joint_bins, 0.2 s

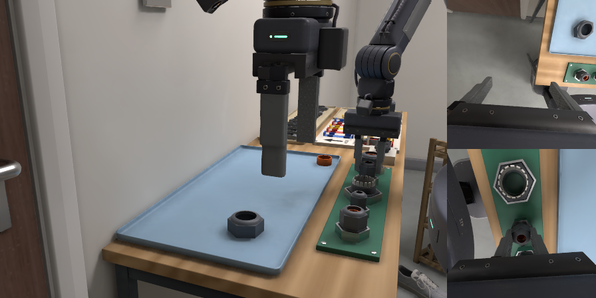R joints -12 26 13 132 -40 39 -28, 303 -106 871, 0 0 -100, 100 -4 0, 32. L joints -12 -1 -34 99 -20 75 -18, 341 413 1050, 0 0 -100, 0 -100 0, 110. Torso joints 489. Base. Camera 240 806 1164, 39 -88 -28, -91 -41 -1

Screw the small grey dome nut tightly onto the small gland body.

111 127 110 127 138 124 202 52 128 128 128 128 128 128 128 255 128 128 128 128
